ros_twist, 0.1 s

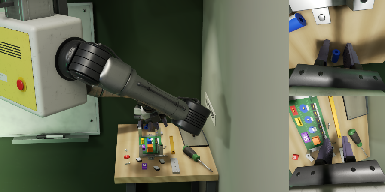R 510 -70 135, 51 0 -86, 61 -70 36, 25. L 632 138 13, -1 0 -100, -48 88 0, 34. Base. Camera -758 -1237 884, 67 66 -34, 70 -72 -2

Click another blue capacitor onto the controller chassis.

right_twist: {linear: {x: 0.000, y: 0.000, z: 0.000}, angular: {x: 0.00, y: 0.00, z: 0.00}}
right_gripper: {position: 0.025}
left_twist: {linear: {x: 0.000, y: 0.000, z: 0.000}, angular: {x: 0.00, y: 0.00, z: 0.00}}
left_gripper: {position: 0.011}
cmd_vel: {linear: {x: 0.000, y: 0.000}, angular: {z: 0.00}}
